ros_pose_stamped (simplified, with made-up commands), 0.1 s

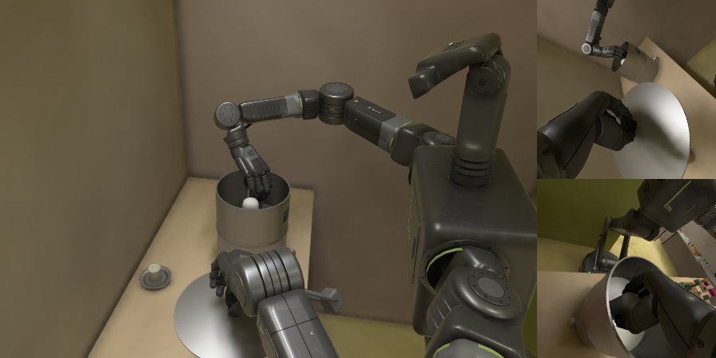R 474 -273 205, 0 0 -100, -85 53 0, 38, tips 15 20 125, 21 73 126, 4 74 125, -12 68 122, -27 72 109. L 392 204 307, 34 -1 -94, -20 98 -9, 18, tips 14 -32 124, 21 -64 125, 5 -66 125, -12 -60 122, -28 -63 110. Base. Camera 255 658 854, 17 -83 -54, -97 -22 4
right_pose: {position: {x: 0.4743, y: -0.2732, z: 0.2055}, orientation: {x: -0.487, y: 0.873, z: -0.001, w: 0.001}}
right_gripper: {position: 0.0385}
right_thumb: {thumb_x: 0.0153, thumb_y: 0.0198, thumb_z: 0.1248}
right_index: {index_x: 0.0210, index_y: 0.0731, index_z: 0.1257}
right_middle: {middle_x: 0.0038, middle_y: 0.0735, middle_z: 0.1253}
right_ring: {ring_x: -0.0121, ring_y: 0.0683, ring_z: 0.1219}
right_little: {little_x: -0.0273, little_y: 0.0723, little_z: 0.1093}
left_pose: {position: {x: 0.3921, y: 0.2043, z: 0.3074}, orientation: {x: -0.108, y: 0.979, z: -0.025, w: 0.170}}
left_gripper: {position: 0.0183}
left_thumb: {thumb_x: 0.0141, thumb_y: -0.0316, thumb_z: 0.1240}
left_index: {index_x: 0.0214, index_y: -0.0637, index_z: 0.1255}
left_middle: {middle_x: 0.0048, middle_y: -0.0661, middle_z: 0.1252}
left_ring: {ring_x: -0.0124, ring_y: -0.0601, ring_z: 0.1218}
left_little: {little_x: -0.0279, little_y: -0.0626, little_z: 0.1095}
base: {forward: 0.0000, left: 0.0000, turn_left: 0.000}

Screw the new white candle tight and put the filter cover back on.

right_pose: {position: {x: 0.4748, y: -0.2737, z: 0.2051}, orientation: {x: -0.487, y: 0.874, z: -0.001, w: 0.001}}
right_gripper: {position: 0.0199}
right_thumb: {thumb_x: 0.0193, thumb_y: 0.0602, thumb_z: 0.1086}
right_index: {index_x: 0.0200, index_y: 0.0524, index_z: 0.1191}
right_middle: {middle_x: 0.0043, middle_y: 0.0613, middle_z: 0.1219}
right_ring: {ring_x: -0.0121, ring_y: 0.0680, ring_z: 0.1219}
right_little: {little_x: -0.0273, little_y: 0.0707, little_z: 0.1093}
left_pose: {position: {x: 0.3923, y: 0.2040, z: 0.3079}, orientation: {x: -0.108, y: 0.979, z: -0.025, w: 0.170}}
left_gripper: {position: 0.0034}
left_thumb: {thumb_x: 0.0160, thumb_y: -0.0416, thumb_z: 0.1216}
left_index: {index_x: 0.0208, index_y: -0.0545, index_z: 0.1225}
left_middle: {middle_x: 0.0046, middle_y: -0.0640, middle_z: 0.1243}
left_ring: {ring_x: -0.0124, ring_y: -0.0602, ring_z: 0.1218}
left_little: {little_x: -0.0279, little_y: -0.0627, little_z: 0.1095}
base: {forward: -0.0001, left: 0.0000, turn_left: 0.000}
